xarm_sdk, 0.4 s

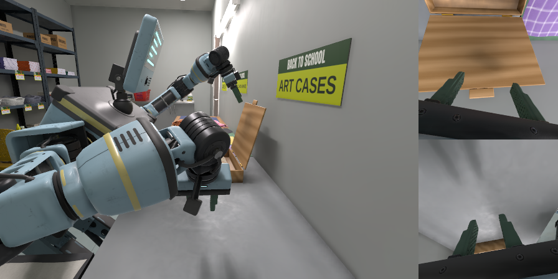R 468 -335 130, -4 47 -88, -100 -10 -1, 39. L 604 257 353, 48 16 -86, 4 98 20, 83. Base. Camera 495 -791 398, -3 97 -23, 100 3 2
right.set_servo_cartesian([467.7, -334.7, 130.0, -179.2, 28.2, -84.0])
right.set_gripper_position(298)
left.set_servo_cartesian([603.5, 256.6, 353.2, 166.7, 27.8, 171.3])
left.set_gripper_position(639)
base.move(0.0, 0.0, 0.0)

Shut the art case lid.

right.set_servo_cartesian([467.8, -334.7, 129.8, -179.2, 28.2, -84.0])
left.set_servo_cartesian([633.2, 255.7, 368.8, 175.8, 38.7, 181.8])
base.move(-0.1, -0.1, 0.0)
